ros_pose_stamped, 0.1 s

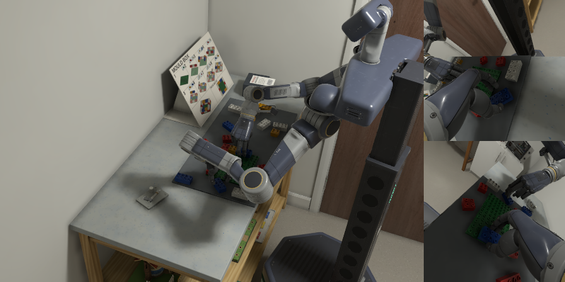R 411 99 39, -1 0 -100, -18 98 0, 27, tips 15 25 124, 24 66 126, 6 67 125, -10 43 56, -22 42 51. L 388 315 49, -1 0 -100, 49 87 0, 39, tips 15 -19 124, 24 -73 125, 6 -73 125, -10 -41 66, -21 -39 60. Base. Camera -300 1440 1269, 43 -66 -62, -83 -56 3
right_pose: {position: {x: 0.4109, y: 0.0989, z: 0.0390}, orientation: {x: 0.090, y: -0.996, z: 0.001, w: 0.006}}
right_gripper: {position: 0.0267}
right_thumb: {thumb_x: 0.0148, thumb_y: 0.0250, thumb_z: 0.1244}
right_index: {index_x: 0.0241, index_y: 0.0663, index_z: 0.1260}
right_middle: {middle_x: 0.0063, middle_y: 0.0669, middle_z: 0.1252}
right_ring: {ring_x: -0.0099, ring_y: 0.0430, ring_z: 0.0556}
right_little: {little_x: -0.0218, little_y: 0.0416, little_z: 0.0506}
left_pose: {position: {x: 0.3875, y: 0.3147, z: 0.0492}, orientation: {x: -0.254, y: -0.967, z: 0.001, w: 0.003}}
left_gripper: {position: 0.0389}
left_thumb: {thumb_x: 0.0152, thumb_y: -0.0194, thumb_z: 0.1245}
left_index: {index_x: 0.0242, index_y: -0.0732, index_z: 0.1254}
left_middle: {middle_x: 0.0064, middle_y: -0.0733, middle_z: 0.1248}
left_ring: {ring_x: -0.0097, ring_y: -0.0405, ring_z: 0.0658}
left_little: {little_x: -0.0213, little_y: -0.0394, little_z: 0.0599}
base: {forward: 0.0000, left: 0.0000, turn_left: 0.000}

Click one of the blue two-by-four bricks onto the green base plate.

right_pose: {position: {x: 0.4109, y: 0.0980, z: 0.0402}, orientation: {x: 0.090, y: -0.996, z: 0.003, w: 0.006}}
right_gripper: {position: 0.0292}
right_thumb: {thumb_x: 0.0148, thumb_y: 0.0234, thumb_z: 0.1244}
right_index: {index_x: 0.0240, index_y: 0.0689, index_z: 0.1260}
right_middle: {middle_x: 0.0063, middle_y: 0.0689, middle_z: 0.1251}
right_ring: {ring_x: -0.0099, ring_y: 0.0420, ring_z: 0.0556}
right_little: {little_x: -0.0214, little_y: 0.0416, little_z: 0.0507}
left_pose: {position: {x: 0.3876, y: 0.3147, z: 0.0493}, orientation: {x: -0.254, y: -0.967, z: 0.001, w: 0.004}}
left_thumb: {thumb_x: 0.0152, thumb_y: -0.0195, thumb_z: 0.1245}
left_index: {index_x: 0.0242, index_y: -0.0729, index_z: 0.1253}
left_middle: {middle_x: 0.0063, middle_y: -0.0729, middle_z: 0.1247}
left_ring: {ring_x: -0.0105, ring_y: -0.0405, ring_z: 0.0659}
left_little: {little_x: -0.0206, little_y: -0.0390, little_z: 0.0593}
base: {forward: -0.0001, left: -0.0001, turn_left: 0.000}
